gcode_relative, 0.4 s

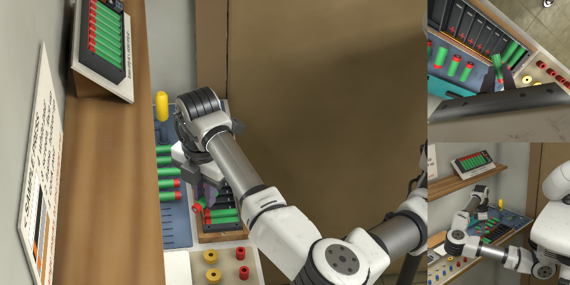R 636 -200 63, -4 0 -100, -57 82 3, 17. Camera 899 635 1021, -23 -69 -68, -95 32 0

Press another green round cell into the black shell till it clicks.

G91 G1 X-23.4 Y-7.4 Z-6.3 A-2.9 B2.4 C-35.6 S8.6
